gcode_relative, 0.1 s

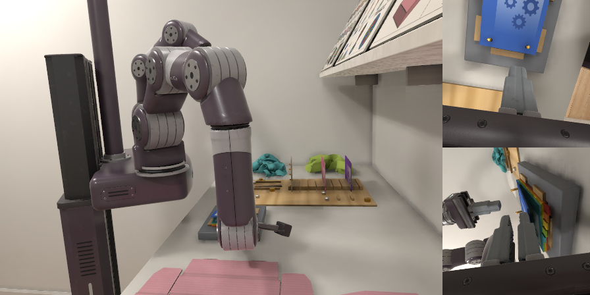R 233 -272 72, 31 93 -19, -9 -17 -98, 12. L 264 -85 100, -11 -23 -97, -91 42 0, 0. Base. Camera 13 -1036 356, 22 96 -16, 97 -24 -6

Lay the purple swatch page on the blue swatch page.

T1 G91 G1 X21.2 Y-1.8 Z6.1 A-0.9 B-2.6 C0.1 S11.6
